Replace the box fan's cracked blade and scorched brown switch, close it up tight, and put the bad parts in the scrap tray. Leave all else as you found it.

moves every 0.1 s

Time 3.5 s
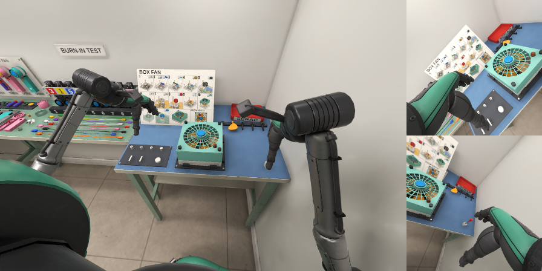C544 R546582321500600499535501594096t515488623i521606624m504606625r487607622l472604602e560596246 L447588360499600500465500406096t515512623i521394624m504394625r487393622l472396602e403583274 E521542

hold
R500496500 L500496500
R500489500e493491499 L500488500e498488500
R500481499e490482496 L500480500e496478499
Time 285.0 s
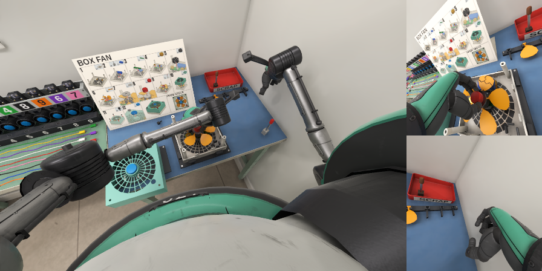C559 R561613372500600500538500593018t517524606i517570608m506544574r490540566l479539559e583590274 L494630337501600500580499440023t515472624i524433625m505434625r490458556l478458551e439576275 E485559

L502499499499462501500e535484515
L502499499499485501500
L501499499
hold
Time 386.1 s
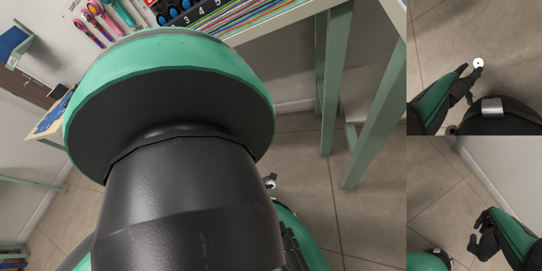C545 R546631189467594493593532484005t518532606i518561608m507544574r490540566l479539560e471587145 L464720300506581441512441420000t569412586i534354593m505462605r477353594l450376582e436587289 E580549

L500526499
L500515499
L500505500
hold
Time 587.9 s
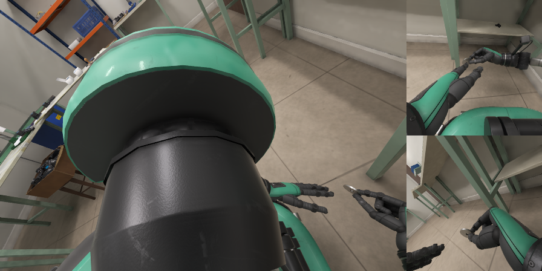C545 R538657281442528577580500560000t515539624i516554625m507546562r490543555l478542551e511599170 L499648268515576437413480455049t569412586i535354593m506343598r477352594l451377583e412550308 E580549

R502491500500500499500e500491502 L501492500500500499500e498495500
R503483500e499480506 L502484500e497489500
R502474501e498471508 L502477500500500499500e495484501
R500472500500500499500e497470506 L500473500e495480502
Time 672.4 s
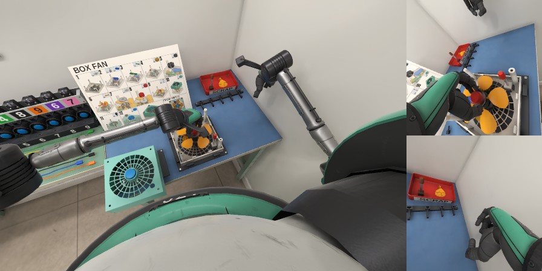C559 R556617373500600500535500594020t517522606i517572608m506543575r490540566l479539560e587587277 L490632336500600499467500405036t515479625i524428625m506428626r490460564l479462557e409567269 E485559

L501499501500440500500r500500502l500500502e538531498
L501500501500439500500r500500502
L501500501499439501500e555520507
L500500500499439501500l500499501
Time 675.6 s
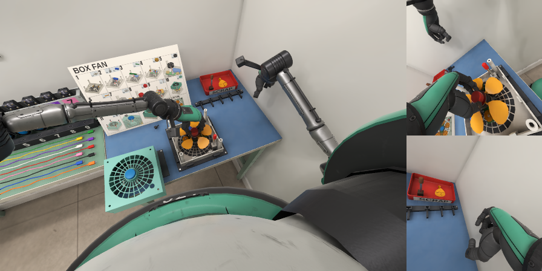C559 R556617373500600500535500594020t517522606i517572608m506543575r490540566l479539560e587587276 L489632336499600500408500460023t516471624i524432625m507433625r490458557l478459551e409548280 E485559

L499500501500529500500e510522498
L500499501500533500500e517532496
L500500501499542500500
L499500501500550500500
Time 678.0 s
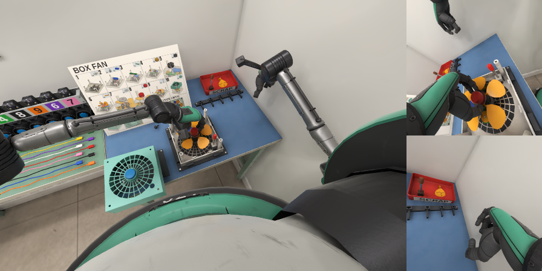C559 R556617373500600500535500594020t517522606i517572608m506543575r490540566l479539560e587587276 L490632336500600500426500432036t515479624i524428625m506427625r490460564l478461557e407558274 E485559

L501499499500461500500r500500502
L501500500500453500500l500500502
L501500501500444500500
L501499502500440500500
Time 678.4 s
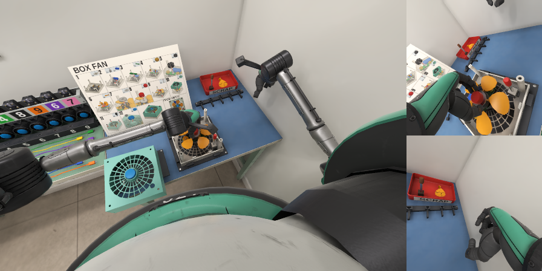C559 R556617373500600500535500594020t517522606i517572608m506543575r490540566l479539560e587587276 L490632336501600500489500401036t515479624i524428625m506427625r490460566l478461559e412570269 E485559

L501499501500439501500e547526504
L501500501499439501500
L501500501499440501500
L501501499499440501500e560504510
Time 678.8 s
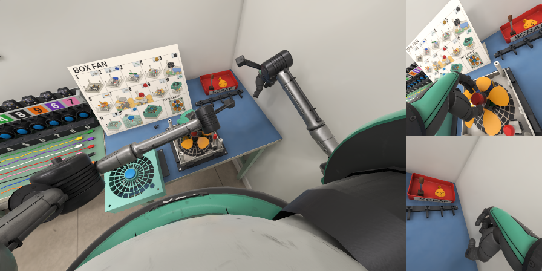C559 R556617373500600500535500594020t517522606i517572608m506543575r490540566l479539560e587587276 L490632336501600501570499429036t515479624i524428625m506427625r490460566l478461560e433580270 E485559

L501501498498445501500e550488518
L500500498499467501500
L500499499499488501500
L499500499
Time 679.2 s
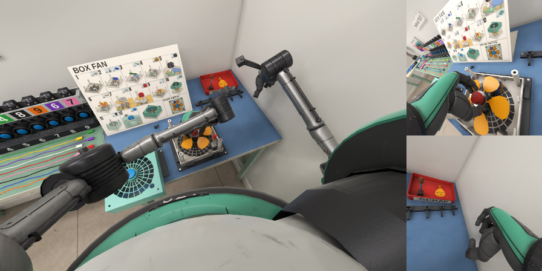C559 R556617373500600500535500594020t517522606i517572608m506543575r490540566l479539560e587587276 L490632336500600501593500463036t515479624i524428625m506427625r490460566l478461560e447577275 E485559

hold
hold
Li500501500
Lt500496500i500505500m500504500e498496504
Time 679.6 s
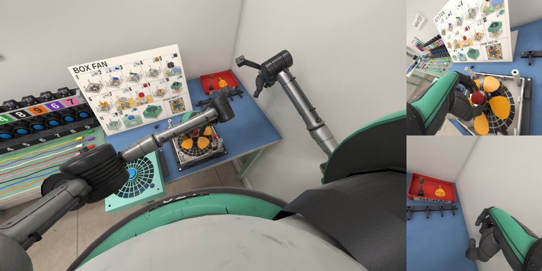C559 R556617373500600500535500594020t517522606i517572608m506543575r490540566l479539560e587587276 L490632336500600500593500463036t515478624i524428625m506427625r490460566l478461560e447577275 E485559

L500499500500501500500i500505500
Lt500496500i500505500m500504500e497495504
L500500500500501500500t500496500i500505500m500505500
Li500501500
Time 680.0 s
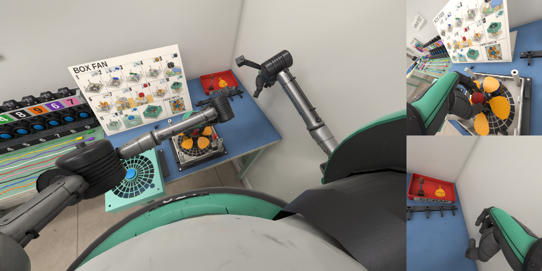C559 R556617373500600500535500594020t517522606i517572608m506543575r490540566l479539560e587587276 L490632336500600500592500461027t515474624i524433626m506432625r490460566l478461560e446575277 E485559

L500500499500505500500t500496499i500503499m500502499
L500500499500524500500t501486496i499508497m500506497r500499498l501500498
L500500500500545500500t502477492i498514496m500511495r500500497
L499500499500556500500r500500497l501499497
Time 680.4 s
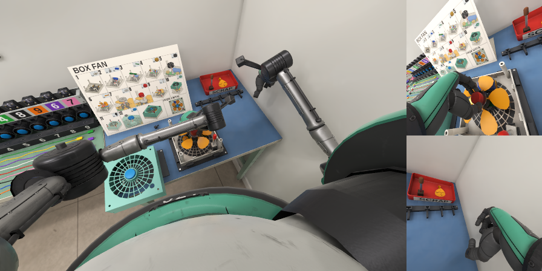C559 R556617373500600500535501594020t517522606i517572608m506543575r490540566l479539560e587587276 L490633336500600500566500425024t516472624i524434625m506433625r490460563l479461558e436575276 E485559

L499500499501559500500t502476492i498514496m500512496r500500497e444483496
L499500499501559500500t502475492m499512496r500500497l501500498
L499500499500559500500t502474491i498515496r500500497l500500498e452474495
L499500499500560500500i498515495r500500497l500500498
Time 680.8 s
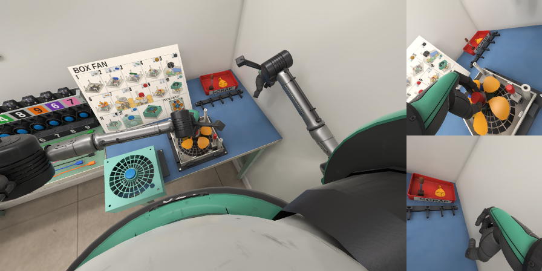C559 R556617373500600500535501594020t517522606i517572608m506543575r490540566l479539560e587587276 L490632336499600500485500401023t516471624i524434626m506433625r490460560l479460555e415566274 E485559

L498501498500558499500l500500498e471465503
L498501499500547499500i497515495m500513495r500499497l500499498
L498501500499536499500
L498501500499531500500
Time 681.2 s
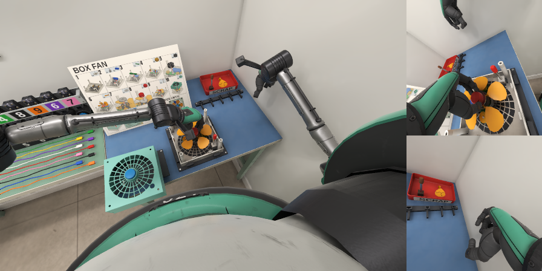C559 R556617373500600500535500594020t517522606i517572608m506543575r490540566l479539560e587587276 L490632336500600500427500431023t515471624i524434625m505433625r490459557l479459552e407552277 E485559

L498501500500529500500t502476491r499499499l500499498
L497501501500528500500
L498501501499528500500
L498500502499529500500i498516495r500498499e509521498
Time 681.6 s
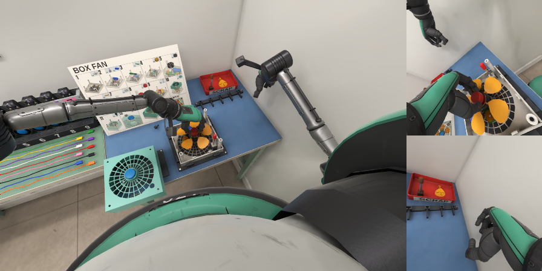C559 R556617373500600500535500594020t517522606i517572608m506543575r490540566l479539560e587587277 L489632336500600500405500467023t516471624i524434626m505433625r490458556l478458551e409548280 E485559

L499500502500531500500e513530495
L499500502500539500500e525531500
L498500502500549500500
L499501502499556500500
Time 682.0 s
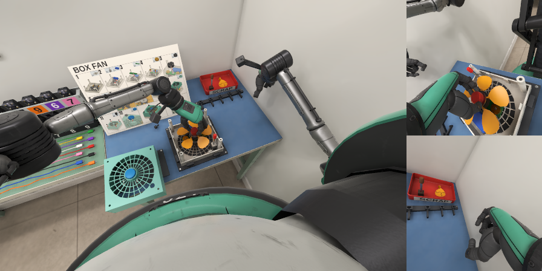C559 R556616373500600500535500594020t517522606i517572608m506543575r490540566l479539560e587587277 L489632337500600501404500530023t516471624i525434626m506433625r490457556l478458551e420559281 E485559

L500501502499558501500
L500500501499540500500
L500499500499517500500
hold
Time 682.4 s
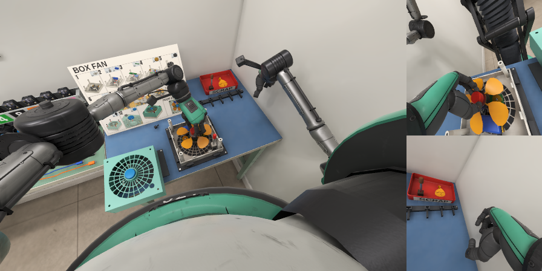C559 R556617373500600500535500594020t517522606i517572608m506543575r490540566l479539560e586587276 L489632337501600500428500570023t516471624i525434625m506433625r490457556l478458551e439557287 E485559

hold
L499500500t501479493i497513496m500511496
L499500500500499501500t500491498i499506499m500505499
Lt501500500i501500500m500499500
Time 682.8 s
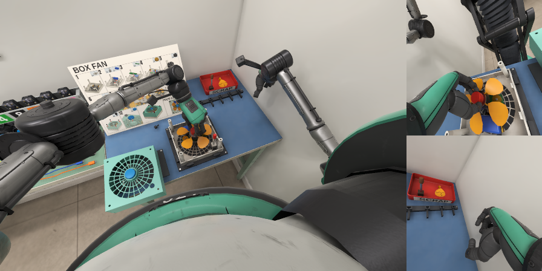C559 R556617373500600500535500594020t517522606i517572608m506543575r490540566l479539560e587587277 L489632337500600500428500569024t515472624i524433626m506432625r490457556l478458551e440557287 E485559

L499500500500495500500t500501500i501499500
L499501500500476500500t500501500i500498500m500499500e467503492
L499500499500455500500t500502500i499498500m500499500
L499499498500445499500t500505500i499496500m500496500e438503478
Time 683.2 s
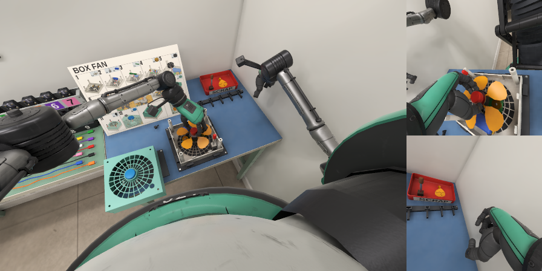C559 R556617373500600499535501594020t517522606i517572608m506543575r490540566l479539560e587587276 L489633337499600500405499532030t515474624i525430626m506429626r490457556l478458551e427559284 E485559

L499499498500445499500i499496499m500496499r500501502l500501501
L500499498500451499500i499497499m501496499r500502506l501502505
L502500499500457499500m501499500r500502504l500501504
L502500499500462499500i500501500m500501500r500502506l501501506e481494491
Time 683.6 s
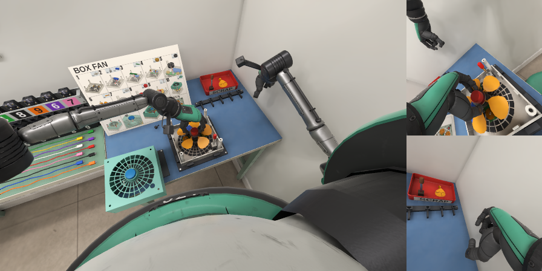C559 R556617373500600500535500594020t517522606i517572608m506543575r490540566l479539560e587587276 L489633337499600500407499464037t515478624i524427625m506426625r490459560l478460555e410557277 E485559

L502499498500463499500m500502500r500501505e488508488
L502499498499462499500r500501505l501501504
L501499499500461500500r500500502l500500502
L501499500500456500500r500500501l500500501
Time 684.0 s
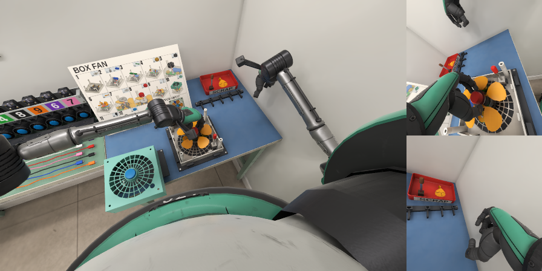C559 R556617373500600500535500594020t517522606i517572608m506543575r490540566l479539560e587587276 L490633336500600500440500420036t515478624i524428625m506427625r490460566l479461559e407562272 E485559

L501500501500448500500
L501500501500442500500
L501499501500439501500
L500500501500439501500e551524505
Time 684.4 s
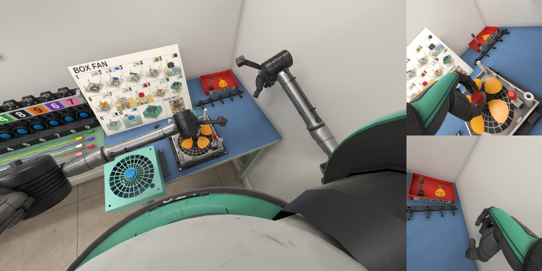C559 R556617373500600500535500594020t517522606i517572608m506543575r490540566l479539560e587587277 L490632336501600500520500402036t515478624i524428625m506427625r490460566l479461559e419576268 E485559

L500500501499439501500
L500500501499440501500
L501501499498440501500e559496515
L501501498498453501500e542485519
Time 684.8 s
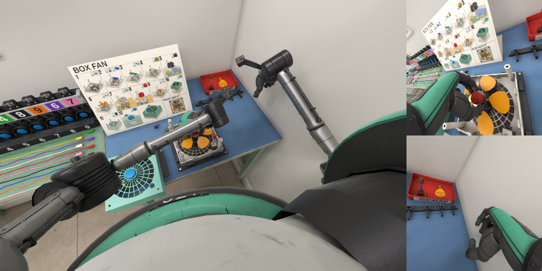C559 R556617373500600500535500594020t517522606i517572608m506543575r490540566l479539560e587587277 L490632336501600501587499452036t515478624i524428625m506427625r490460566l479461559e442580272 E485559

L500499499499476501500
L500500498
hold
hold
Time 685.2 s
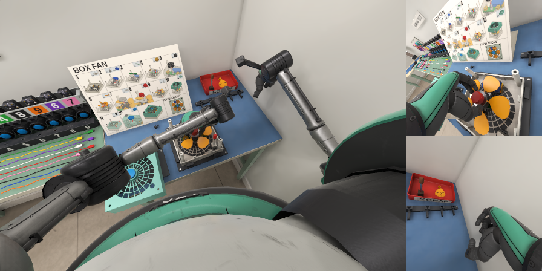C559 R556617373500600500535500594020t517522606i517572608m506543575r490540566l479539560e587587276 L491632336501600501593500462036t515478624i524428625m506427625r490460566l479461559e447578274 E485559

hold
Lt500499500i500502500m500502500e499496503
Lt500496500i500504500m500504500
L499500500500501500500i500504500m500504500e497495505
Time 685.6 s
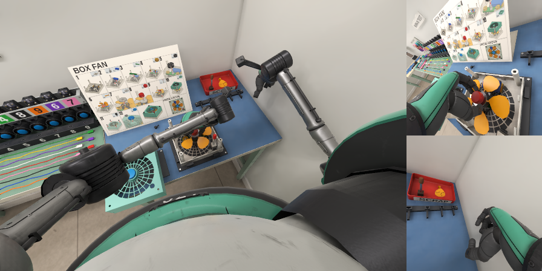C559 R556617373500600500535500594020t517522606i517572608m506543575r490540566l479539560e587587276 L490633336500600500593500462031t516476624i524430625m506430625r490460566l479461559e447577275 E485559

Li500504500m500504500e497496505
L500499500500501500500t499497500i500499500m500499500
L500499500500505500500
L500500500500524500500t500501500i499501500m500501500
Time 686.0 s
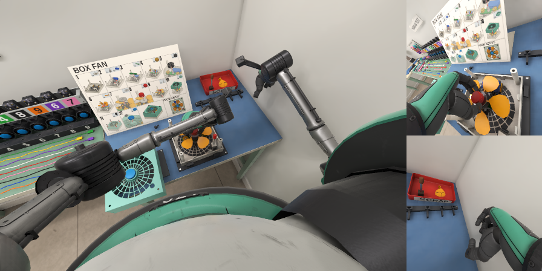C559 R556617373500600500535501594020t517522606i517572608m506543575r490540566l479539560e587587276 L490632336500600500589500455029t515474624i524430625m506430625r490460566l479461559e445576276 E485559

L499500500500545500500t501491498i499507499m500507499r500500499l500500499
L499500499500556500500t502481494i498512497m500511496r500500497l501500497
L499500498501559500500t502474491i498514496m499513495
L499500498501559500500r500500497l501499497e446480494
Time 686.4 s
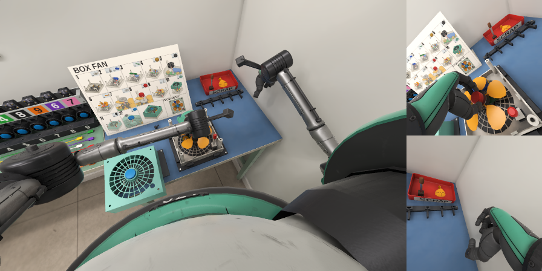C559 R557617373500600500535500594020t517522606i517572608m506543575r490540566l479539560e587587276 L490633336500600500528500404023t516471623i523433625m506433625r490460563l479461557e425573274 E485559

L499500498500559500500i499514496m500513495r500500497
L499500499500560500500l500500498e460470498
L499500498500558499500r500500497l500500498
L499500499500548499500l500500498
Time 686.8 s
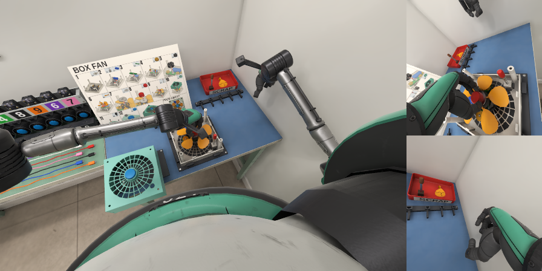C559 R556617373500600500535500594020t517522606i517572608m506543575r490540566l479539560e587587276 L490633336499600500446500416023t516471623i525433625m506432625r490460560l479460554e408560273 E485559

L499500500500537499500r500499497l500499498
L499500499499532500500
L498500500499531500500
L498500501500530500500i497514496r500499499l500499498
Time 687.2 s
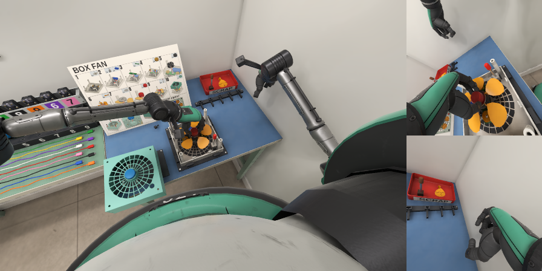C559 R556617373500600500535500594020t517522606i517572608m506543575r490540566l479539560e587587276 L489632336499600500413500450023t516471623i525433625m507432625r490459558l479459552e407550278 E485559

L498500501500530500500
L499500501500530500500
L499499502499535500500t501477492r499499499e519524500
L499500502499545500500
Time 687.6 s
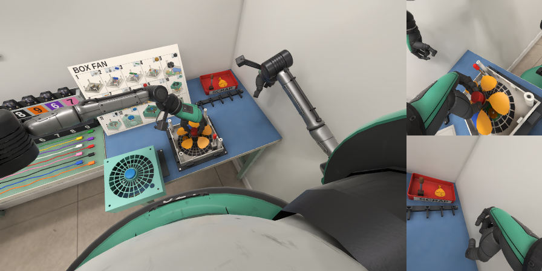C559 R556617373500600500535500594020t517522606i517572608m506543575r490540566l479539560e587587277 L489632337499600501400499498023t516471623i524433625m507432625r490458556l478458551e413555280 E485559

L499500501499553500500
L499500501500558500500
L500500501500552500500
L500499500499530500500
